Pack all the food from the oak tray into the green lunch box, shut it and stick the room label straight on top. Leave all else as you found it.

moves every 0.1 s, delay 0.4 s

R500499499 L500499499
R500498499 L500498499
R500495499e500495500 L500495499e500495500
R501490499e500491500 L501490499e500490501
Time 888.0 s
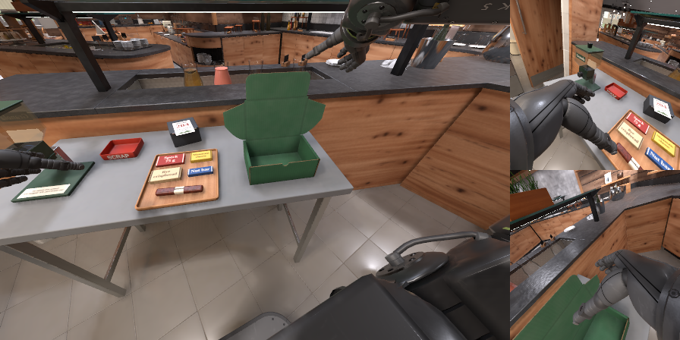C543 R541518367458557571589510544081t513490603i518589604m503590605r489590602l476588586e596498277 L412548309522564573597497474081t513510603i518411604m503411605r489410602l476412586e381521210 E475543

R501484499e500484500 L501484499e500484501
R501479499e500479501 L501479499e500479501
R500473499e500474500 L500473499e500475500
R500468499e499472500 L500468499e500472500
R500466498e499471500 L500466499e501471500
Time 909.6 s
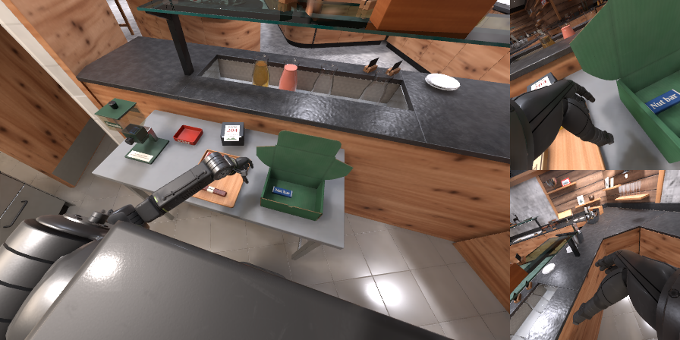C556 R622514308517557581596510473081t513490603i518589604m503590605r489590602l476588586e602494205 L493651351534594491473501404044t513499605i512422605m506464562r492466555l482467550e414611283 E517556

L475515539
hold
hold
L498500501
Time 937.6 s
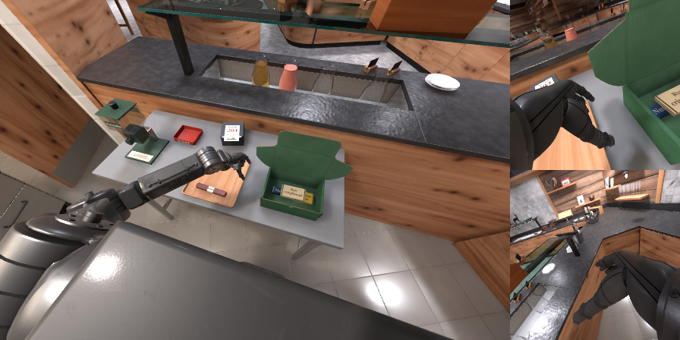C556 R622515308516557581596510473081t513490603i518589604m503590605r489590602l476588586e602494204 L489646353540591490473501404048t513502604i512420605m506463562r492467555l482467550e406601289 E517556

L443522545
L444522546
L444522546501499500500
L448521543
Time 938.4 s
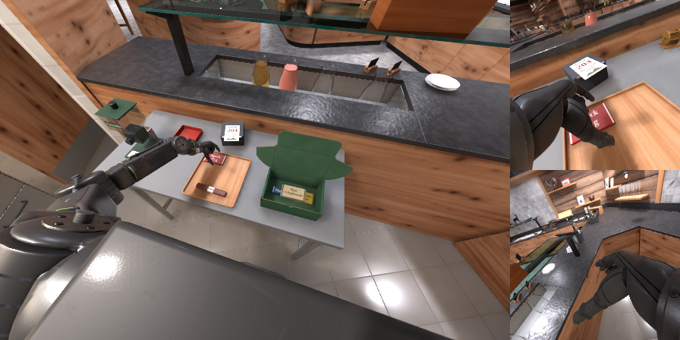C556 R622515308517557581596510473081t513490603i518589604m503590605r489590602l476588586e602494204 L451659380541591489474500403048t513502604i512420605m506463562r492467555l482467550e404593296 E517556

hold
hold
L507508498
L513516497
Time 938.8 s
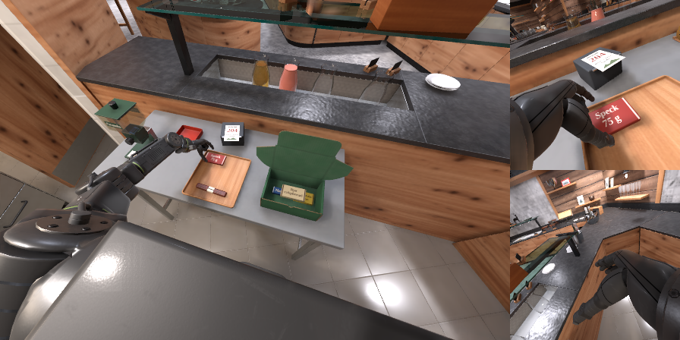C556 R622515308517557581596510473081t513490603i518589604m503590605r489590602l476588586e602494204 L444662386541591490475501403048t513502604i512420605m506463562r492467555l482467550e410595300 E517556

L513520497
L508519497
L502513494
L499509490
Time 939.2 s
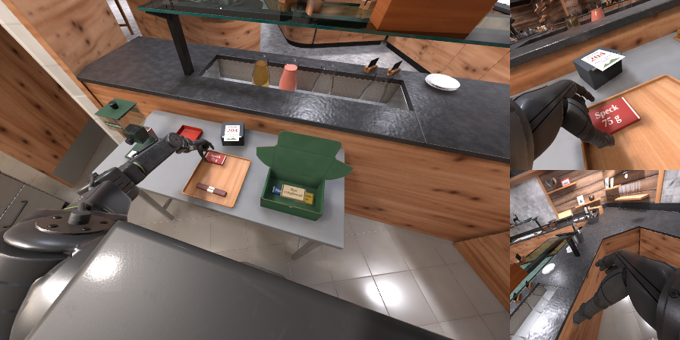C556 R622515308517557581596510473081t513490603i518589604m503590605r489590602l476588586e602494204 L446664386541591490475501403048t513502604i512420605m506463562r492467555l482467550e412596301 E517556

L498507490
L498505493
L499504496
hold
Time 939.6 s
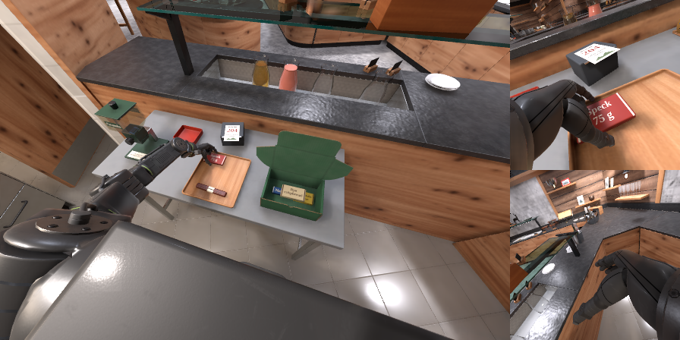C556 R622515308517557581596510473081t513490603i518589604m503590605r489590602l476588586e602494204 L447669385541591490475501403048t513502604i512420605m506463562r492467555l482467550e415599301 E517556

hold
hold
hold
hold
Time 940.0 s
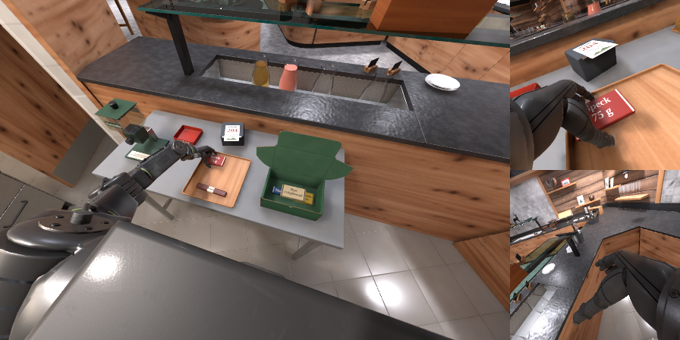C556 R622515308517557581596510473081t513490603i518589604m503590605r489590602l476588586e602494204 L447671383541591490475501403048t513502604i512419605m506463562r492467555l482467550e414600299 E517556

hold
L501499498
hold
Lt499500500
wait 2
Lt500494500i500505500
hold
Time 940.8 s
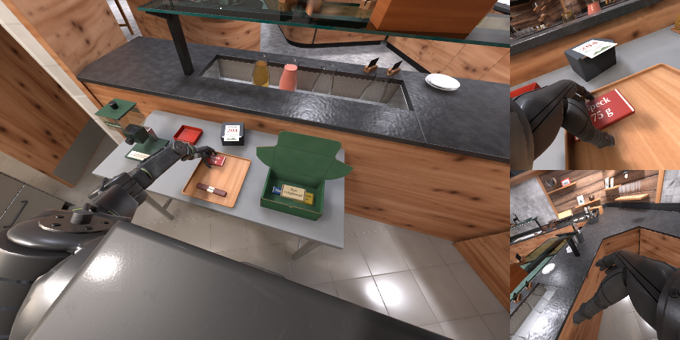C556 R622515308517557581596510473081t513490603i518589604m503590605r489590602l476588586e602494204 L447671383541591490475501403048t513502604i512419605m506463562r492467555l482467550e414600299 E517556

Li500505500
Lt499495500i500505500
Lt499495500i500505500
Li500505500
Lt500496500i501501500
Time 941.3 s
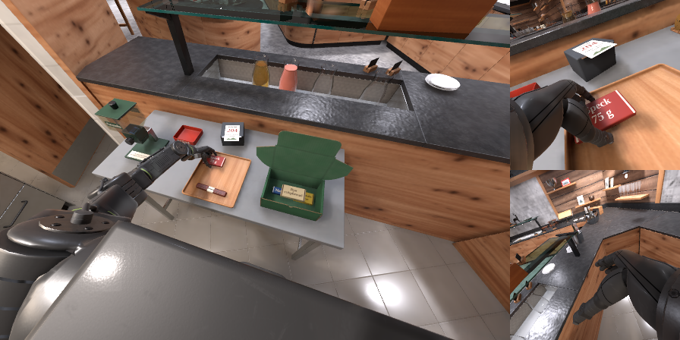C556 R622515308517557581596510473081t513490603i518589604m503590605r489590602l476588586e602494204 L447671383541591490475501403042t513498604i512424605m506463562r492467555l482467550e414600299 E517556

Li501504500
Lt500492500i501509500m500500498r500499498l501499499
Lt500488500i501514500m500500497r500500497l501500498
hold
Lt500486499m500500497r500500498l500500498
Li500512499m500500497r500500498l500500498
Lr500500498
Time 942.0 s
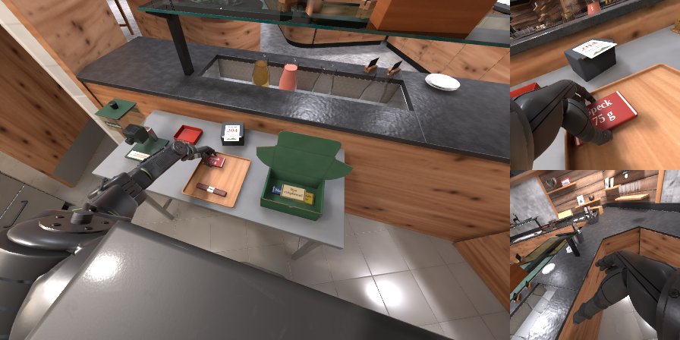C556 R622515308517557581596510473081t513490603i518589604m503590605r489590602l476588586e602494204 L447671383541591490475501403037t513495604i513429605m506463561r492466554l482467549e414600299 E517556

Lm500500497r500500498l501499498
hold
Lm500500498r500500498l500500498
Lm500500498l500500498
hold
Lm500499498r499499499l500499499
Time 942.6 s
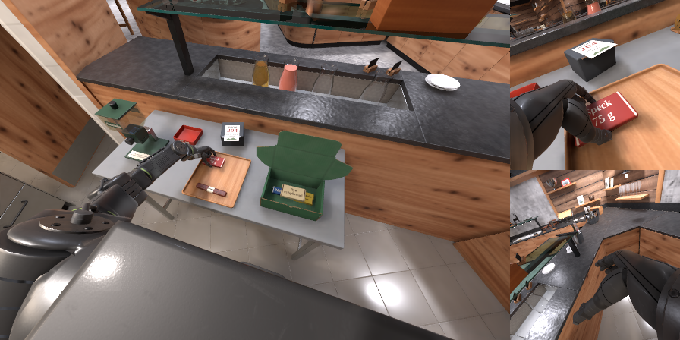C556 R622515308517557581596510473081t513490603i518589604m503590605r489590602l476588586e602494204 L447671383541591490475501403036t513495604i512429606m506463555r492466550l483466545e414600299 E517556

hold
L502489499
L506471497
L516458490t501486500r500499499l500499499e467476494
L529456478
L543464466
L552473458
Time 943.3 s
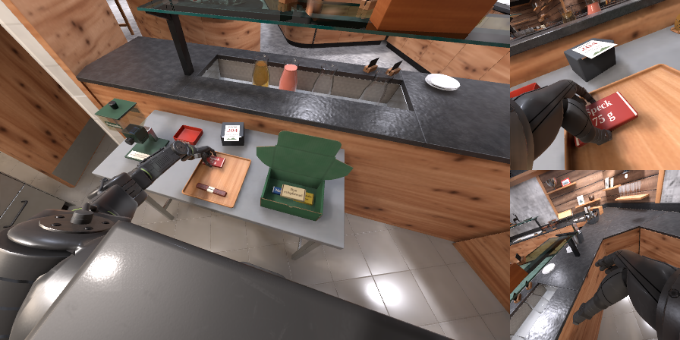C556 R622515308517557581596510473081t513490603i518589604m503590605r489590602l476588586e602494204 L447671383541591490475501403037t513495604i512429606m506462553r491466548l482466543e413599299 E517556

L558479455499501499500
L560482454
L560483454
L560484454500501499500
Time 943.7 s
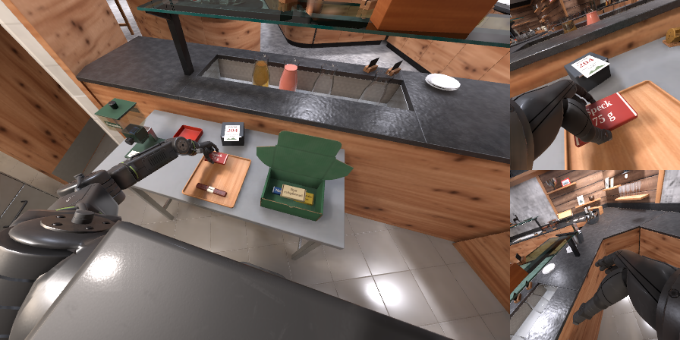C556 R622514308517557581596510473081t513490603i518589604m503590605r489590602l476588586e602494204 L455658379540591491475501403037t513495605i512429605m506462553r492465547l482465543e403592296 E517556

L560483455
L560484456
L561485458
L563487460
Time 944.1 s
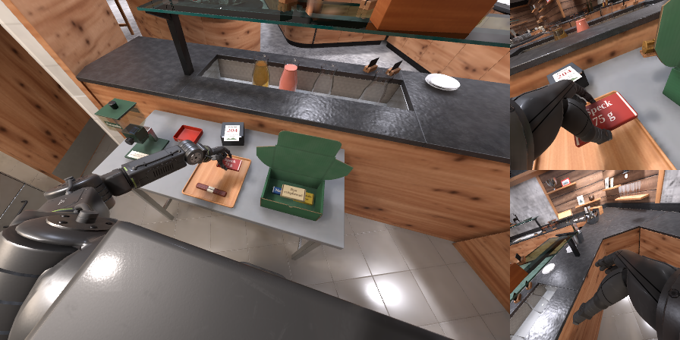C556 R622515308517557581596510473081t513490603i518589604m503590605r489590602l476588586e602494204 L473653364540591490474500403037t513495605i512429605m506462553r492465547l482465543e400592293 E517556

L566488464
L568490469500501499500
L570492475
L572495480
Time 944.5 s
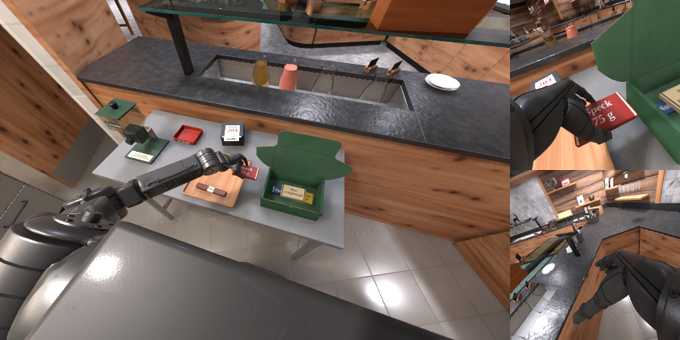C556 R622515308517557581596510473081t513490603i518589604m503590605r489590602l476588586e602494204 L495647349540591490474501404037t513495605i512429605m506462553r492465547l482465543e409603289 E517556

L572500484e565520507
L571506487500501500500
L560519491
L541537495
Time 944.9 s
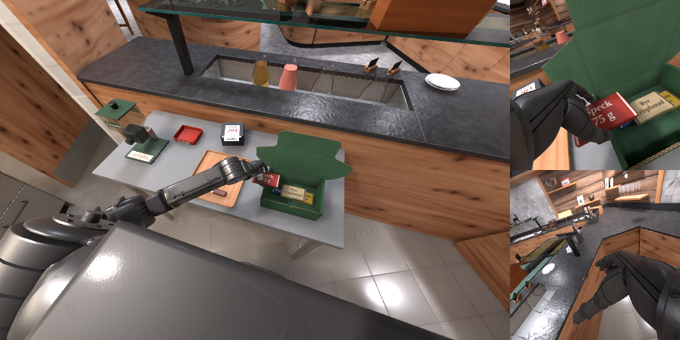C556 R622515308517557581596510473081t513490603i518589604m503590605r489590602l476588586e602494205 L513645341541591489473501404037t513495605i512429605m506462553r492465547l482465543e421611289 E517556

L522547498
L509549500
L501538500
L498524500
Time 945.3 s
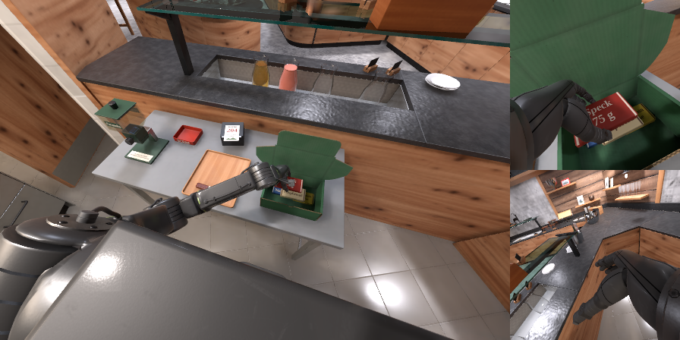C556 R622515308517557581596510473081t513490603i518589604m503590605r489590602l476588586e601494204 L537648336540591489472500404037t513495605i512429605m506462553r492465547l482465543e444617291 E517556

hold
hold
hold
hold
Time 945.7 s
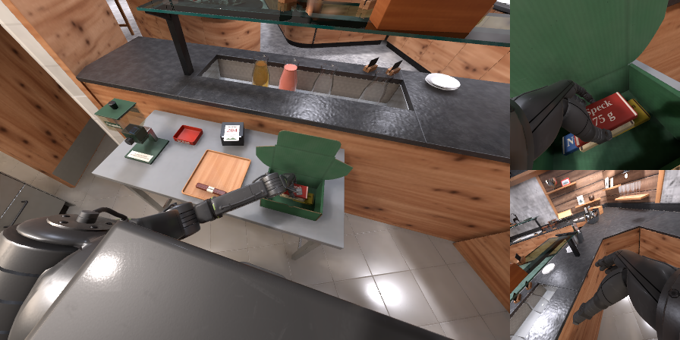C556 R622514308517557581596510473081t513490603i518589604m503590605r489590602l476588586e601494204 L542661336540591489472500404037t513495605i512429605m506462553r492465547l482465543e448619288 E517556

Lt500493500i501507500r500499500
L499499500t499500500i500501500r500500499
Lt500501500i500499500r500501500
Lt500502500i500498500r500501500
L499498499t500502500i500498500
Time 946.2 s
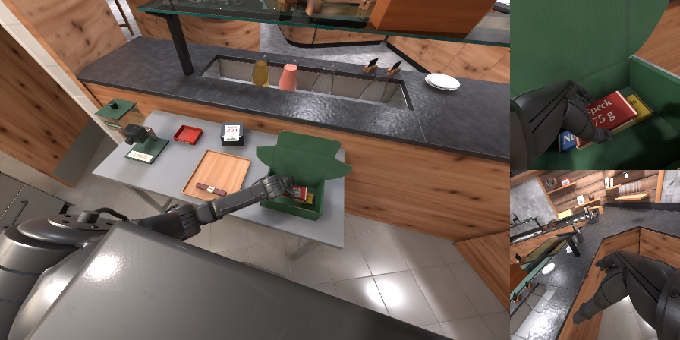C556 R622515308517557581596510473081t513490603i518589604m503590605r489590602l476588586e602494205 L541664337540591489472500404039t513496605i512427605m506462553r492465547l482465542e448619287 E517556

L499494499t500503500i500497500
L498476498t500505500i500494500m500501504r500500503l500501503e495496506
L495458497t500504500m500502506e491494510
L483449498m500502506r500501506l501502505e479492512
L468452499m500500505l500501502e467490510
L451467501500501500500m500500504r500500502
L439482502i500499500r500500502l500500501
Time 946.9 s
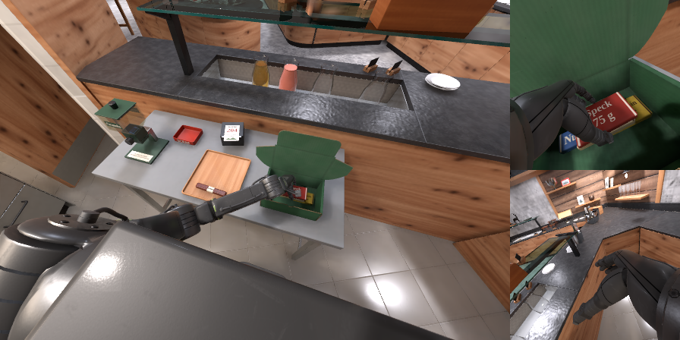C556 R622515308517557581596510473081t513490603i518589604m503590605r489590602l476588586e601494204 L541662336540591489472500404044t513499605i512424606m506462553r492466548l482465543e447619288 E517556

L432494503501502501500
L430501504
L430504504r500500501l500500501
L430506504500501501500r500500501l500500501
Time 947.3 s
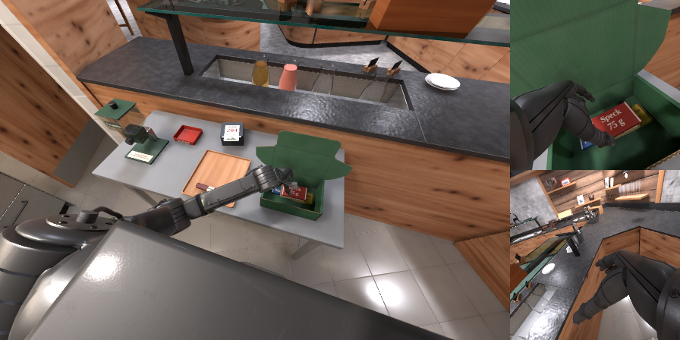C556 R622515308516557581596510473081t513490603i518589604m503590605r489590602l476588586e601494204 L531647336541591489472501404047t513502605i512421606m506464561r492466553l482467547e434616290 E517556

L430508504l500500501
L430510504500501501500l500500501e445460491
L431512504500502501500l500500501
L431513504
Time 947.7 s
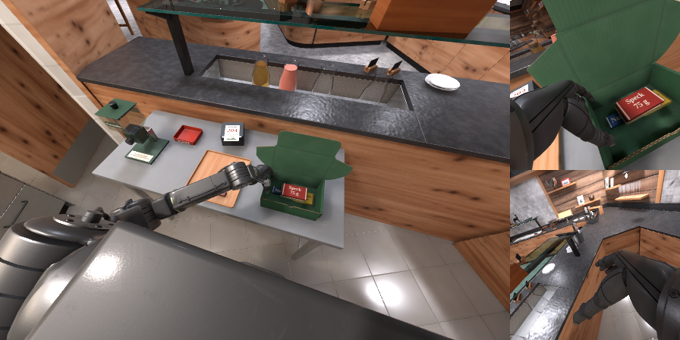C556 R622515308516557581596510473081t513490603i518589604m503590605r489590602l476588586e602494204 L513647337540591489471501404048t513502605i512420605m506464562r492467554l482467548e419611288 E517556

L431515504
L432516504500501501500
L432518504
L433519504500501501500
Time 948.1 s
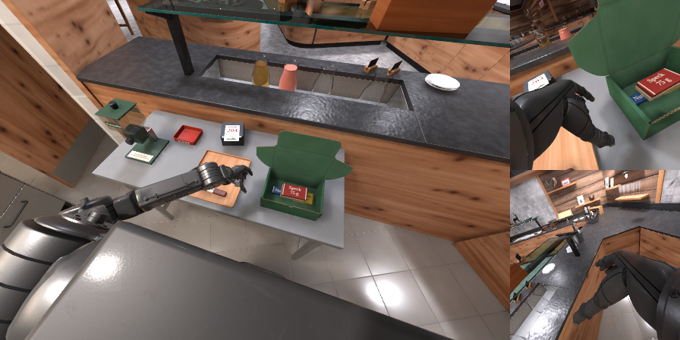C556 R622515308516557581596510473081t513490603i518589604m503590605r489590602l476588586e602494205 L491650339539591489470501405048t513502605i512420605m506464562r492467555l482467549e401600284 E517556

L434521504500501501500
L438520504
L453514503
hold
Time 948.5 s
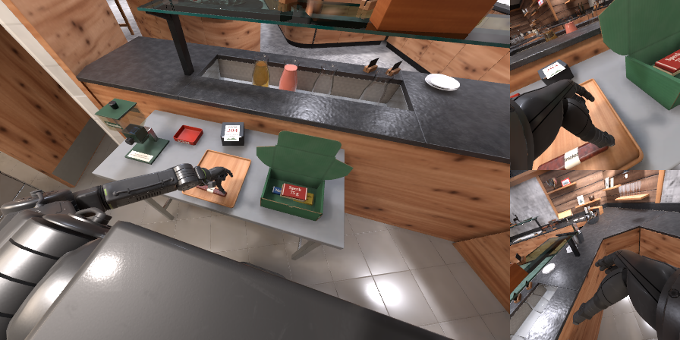C556 R622515308517557581596510473081t513490603i518589604m503590605r489590602l476588586e602494205 L469655340538592488468501405048t513502605i512420605m506464562r492467555l482467550e390586282 E517556

hold
hold
L499500499
L500500499
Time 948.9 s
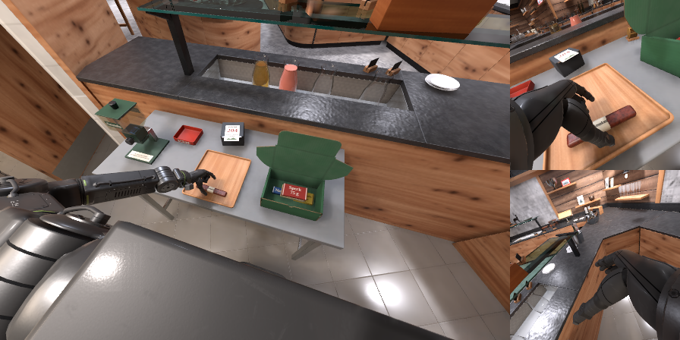C556 R622515308517557581596510473081t513490603i518589604m503590605r489590602l476588586e602494205 L450661342538592487467500406048t513502605i512420605m506464562r492467555l482467550e385575283 E517556

hold
L501502499t499498500i500502500
L507511499501501500500t499492500i500507500
L512521498t500488500i501511500
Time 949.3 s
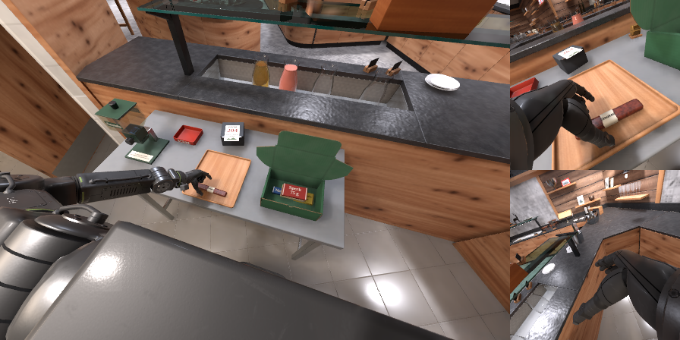C556 R622515308517557581596510473081t513490603i518589604m503590605r489590602l476588586e602494205 L447662342537592488467501405048t513502605i512420605m506464562r492467555l482467550e385574284 E517556

L511525498t500489500i500511500
L507522498t500490500i500509500
L503514499t500497500i500503500
L501507499t500502500i500501500
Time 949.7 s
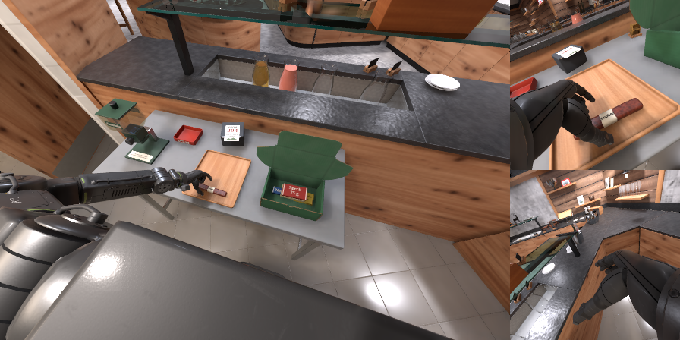C556 R622515308517557581596510473081t513490603i518589604m503590605r489590602l476588586e602494205 L448664342537592488467501406041t512498605i512424606m506464562r492467555l482467550e385575284 E517556

Lt500498500i500502500
Li500505499
Lt500492499i501510499m500500498r500499498l501500499
Lt501487498i502513498m500500497r500500497l501500498
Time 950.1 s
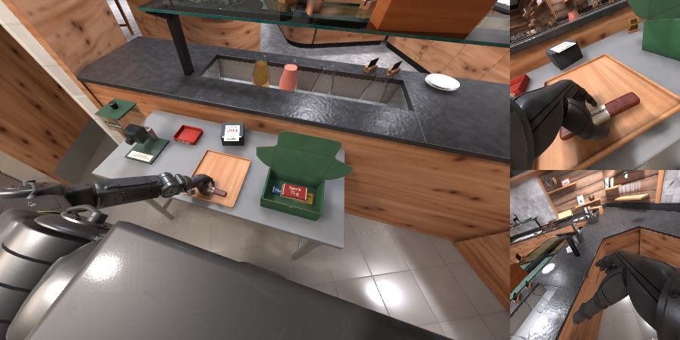C556 R622515308517557581596510473081t513490603i518589604m503590605r489590602l476588586e602494205 L450671342537592488466501406027t512488605i512434606m506464562r492467555l482467550e388581284 E517556

Lt500498500i500501501m500500501r500500501l500500501
Lt499497501i499502501
Lt499500500i499500500r500500502
Lt500493499i501508498m500499499r500499499l500500499
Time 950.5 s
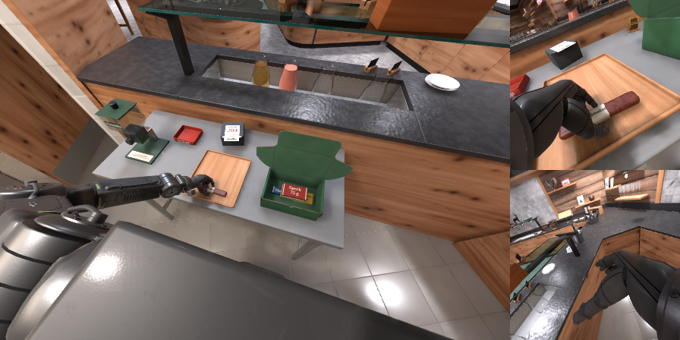C556 R622515308517557581596510473081t513490603i518589604m503590605r489590602l476588586e602494205 L450671342537592488467501406017t513482604i513442605m506464560r492466554l482467549e389582284 E517556

Lt501487497i502513496m500500497r500500497l501500498
Lt500491498i501509498
Lt500494499i500505499m500500497r500500498l501500498
Lm500500497r500500498l500500498
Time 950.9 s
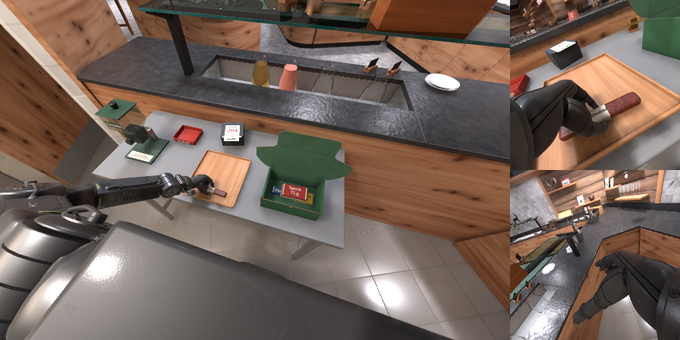C556 R622515308517557581596510473081t513490603i518589604m503590605r489590602l476588586e602494205 L450671342537592488467501406014t513480604i513444605m506464562r492466555l482467550e389582284 E517556

Lt500494499i501506499r500500498l500500498
Lm500500497r500500498l500500498
Lt500493499r500500498
Li500507498l500499498
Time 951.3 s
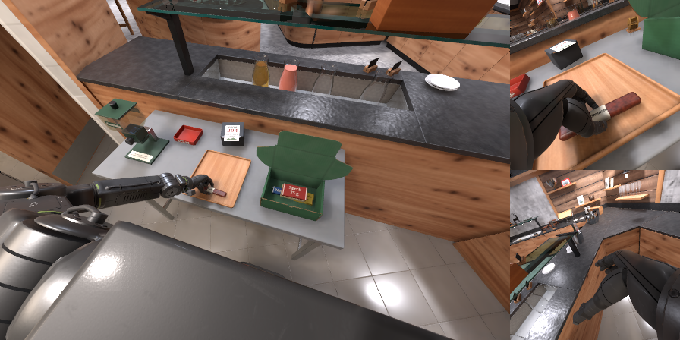C556 R622515308517557581596510473081t513490603i518589604m503590605r489590602l476588586e602494205 L450671342537592488467501406012t513479604i513445605m506463558r492466552l483467547e389582284 E517556

Lt500492498m500499499r500499498
Li501508498m500499499
Lt500491498m500499499l500499499
Lm500500499r499499499
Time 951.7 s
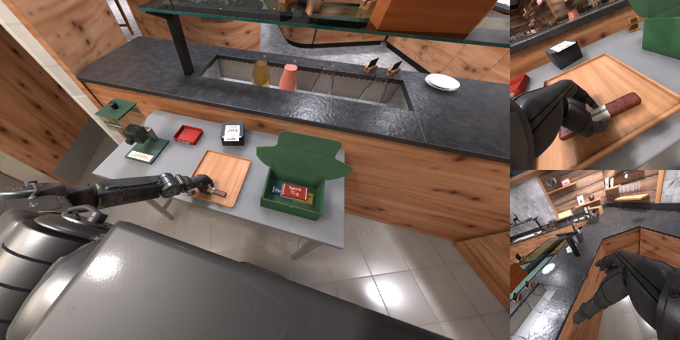C556 R622515308517557581596510473081t513490603i518589604m503590605r489590602l476588586e602494205 L450671342537592488467501406012t513479604i513445605m506463555r492466550l482467545e389582284 E517556

Li501509498m500500499l500499499
L500496499
L503481498r500499499
L509464498t501490498m500500499
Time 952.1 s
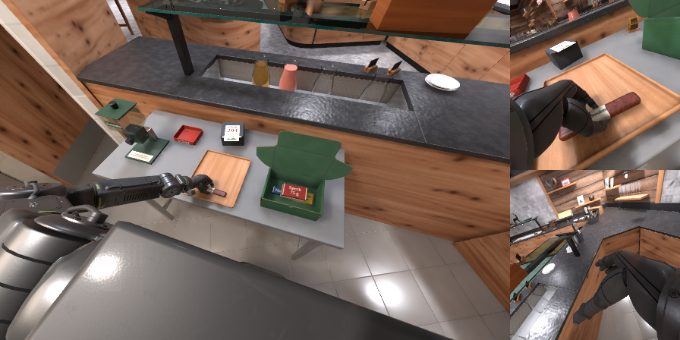C556 R622515308517557581596510473081t513490603i518589604m503590605r489590602l476588586e602494205 L450671342537592488467501406012t513479604i513445605m506462554r492465549l482465544e389582284 E517556

L523454496i501510497
L538453496500500500500i502510497
L551459495500499500500t501488497i502512496e505511500
L560465495e513524503
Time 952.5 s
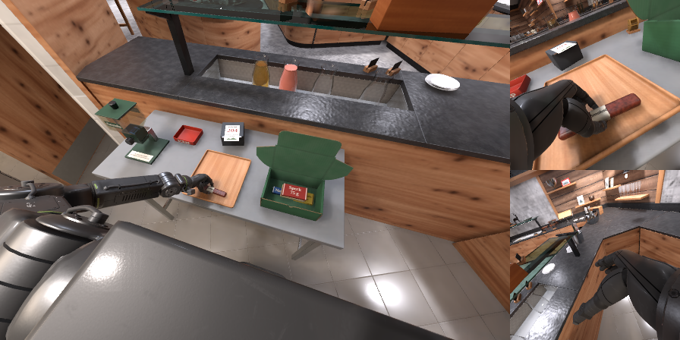C556 R622515308517557581596510473081t513490603i518589604m503590605r489590602l476588586e602494204 L451667341537592488467501406012t512478604i513445605m506463553r492464547l482465543e387580283 E517556

L565469495
L567472495500498500500i502511497
L568475495
L569478495500498499500
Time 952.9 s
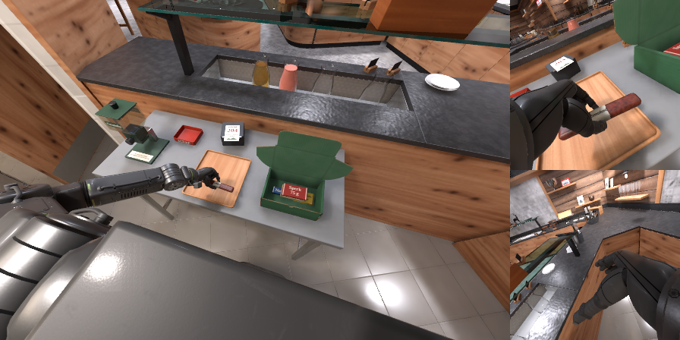C556 R622515308517557581596510473081t513490603i518589604m503590605r489590602l476588586e602494205 L465653340537592488467501406012t513478604i513446605m506463553r492464547l482465543e387582282 E517556

L571482494
L572486494501499499500
L573490494
L573495494501499500500e566534515
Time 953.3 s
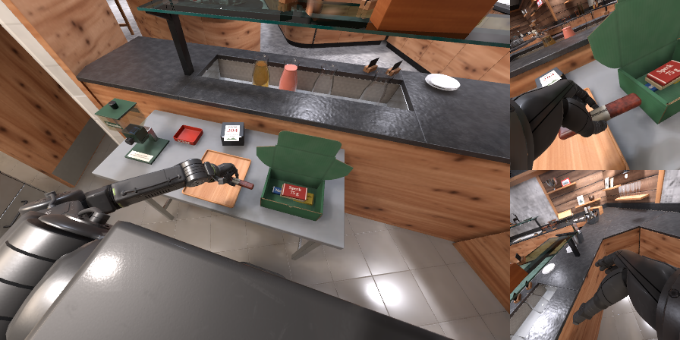C556 R622515308517557581596510473081t513490603i518589604m503590605r489590602l476588586e602494205 L486646339537592488469500405012t513478604i513446605m506463553r492464547l482465543e398595285 E517556

L572499494500498500500e568529514
L572502494e569523511
L571506494e569519507
L567512495501499499500t502488497e566514504
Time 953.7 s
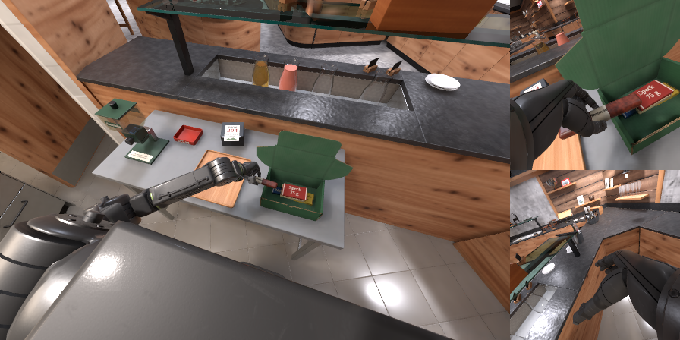C556 R622515308517557581596510473081t513490603i518589604m503590605r489590602l476588586e602494205 L509642338537592489470501405012t512478604i513446605m506463553r492464547l482465543e416609289 E517556

L553527497501499499500e552511498
L536540499e537509493
L519545500e522507491
L507542500
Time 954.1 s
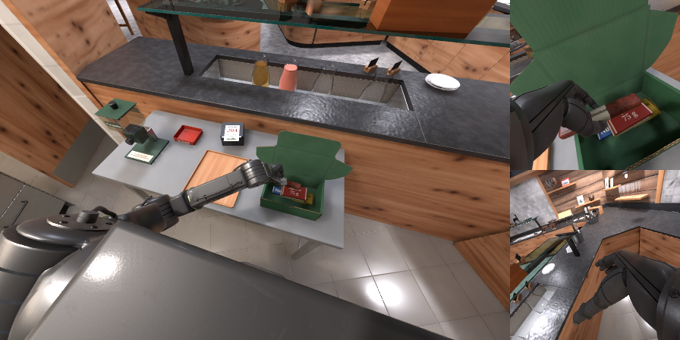C556 R622515308517557581596510473081t513490603i518589604m503590605r489590602l476588586e602494204 L532644336537592489472500404012t513478604i513446605m506463553r492464547l482465543e438616292 E517556

L500529500
hold
L498506499
hold
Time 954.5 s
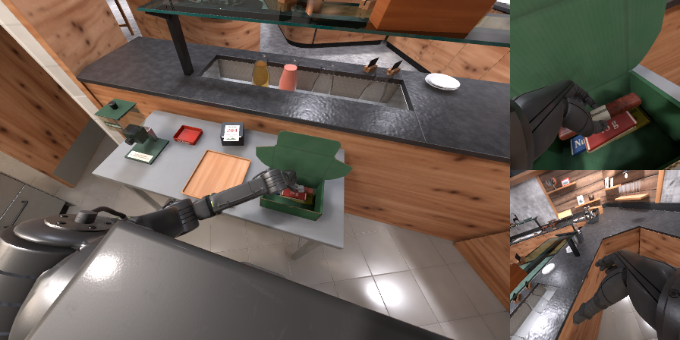C556 R622515308517557581596510473081t513490603i518589604m503590605r489590602l476588586e601494204 L541657336538592490472501404012t513478604i513446605m506463553r492464547l482465543e447618290 E517556

hold
Lt502491498i501509498
L499499500t500497499i500503499
Lt500501500i500499500
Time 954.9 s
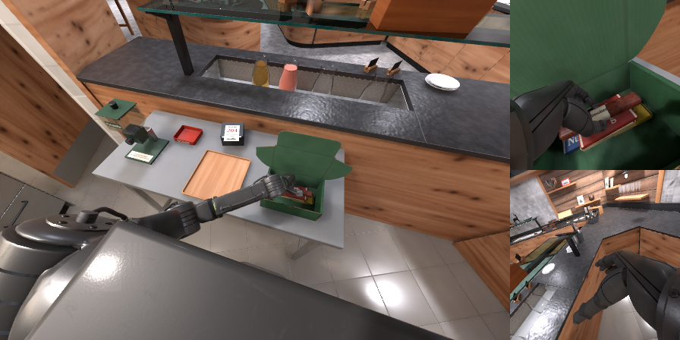C556 R622515308517557581596510473081t513490603i518589604m503590605r489590602l476588586e602494205 L541661336538592490472501404012t514478604i513445605m506463553r492464547l482465543e448619289 E517556

Lt500502500i500499500
L499498499t500502500i500498500
L499494499t500502500i500498500
L498476498501500501500t500505500i500494500m500500502r500501501l500501501
L496455496502502501500t500509500i500489500m500501505r500501504
L493442494507506500500r500501503l500501502
L490441493512511500500m500500505r500501506l501502503e480489516
L489447493515514500500m499500505l501501504
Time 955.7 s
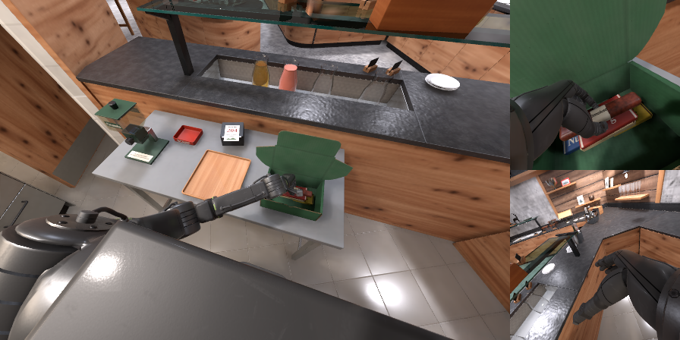C556 R622515308517557581596510473081t513490603i518589604m503590605r489590602l476588586e602494204 L541660336538592490472501404016t513481604i513443605m506463553r492464547l482465543e448619289 E517556

L488454493517516500500
L487461493518517500500m500500503r500500502l500500503
L487463494519517500500
L487465494519517500500m500500501
